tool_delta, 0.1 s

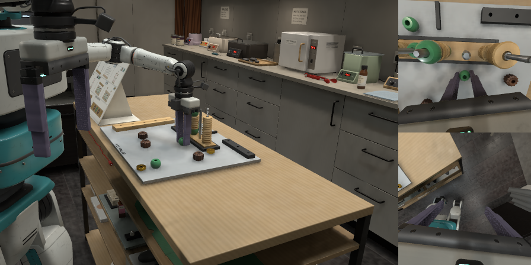R -231 219 607, 0 100 0, -18 0 -98, 128. L -46 460 1251, 0 100 0, 61 0 -79, 32. Base. Camera 493, 1 32 95, 100 -3 0

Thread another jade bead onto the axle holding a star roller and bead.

R500500500 L502499466500500499468 B500500500
